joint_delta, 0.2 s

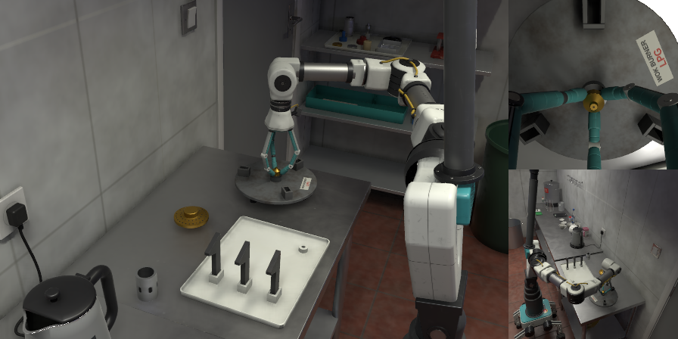R joints 114 71 -102 96 -85 90 75, 540 -378 64, 1 1 -100, -64 77 1, 19, tips 0 -15 197, 13 8 198, -14 10 198. Torso joints 214. Base. Camera 37 989 897, 34 -80 -50, -92 -40 2

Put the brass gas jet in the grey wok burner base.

R496498506504492504841485t500510497i479493492m519489492 B500500500
